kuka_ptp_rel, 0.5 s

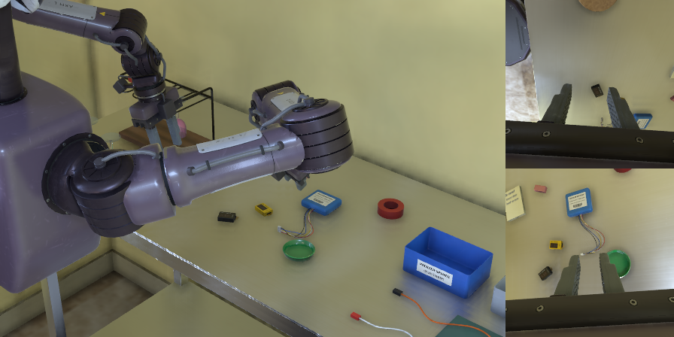R joints 107 41 -117 101 -46 -11 155, 610 -128 180, 52 20 -83, -4 -97 -25, 24. L joints 115 41 -124 96 -57 17 59, 550 185 171, 12 -18 -97, 99 6 12, 45. Torso joints 838. Camera -547 -1046 1067, 64 58 -50, 66 -75 -1

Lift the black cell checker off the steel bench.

R: PTP_REL {A1 -21.49, A2 -2.92, A3 13.48, A4 -7.10, A5 7.73, A6 -15.86, A7 11.02}
L: PTP_REL {A1 -8.56, A2 0.19, A3 -0.12, A4 -1.62, A5 12.88, A6 -4.25, A7 -42.22}
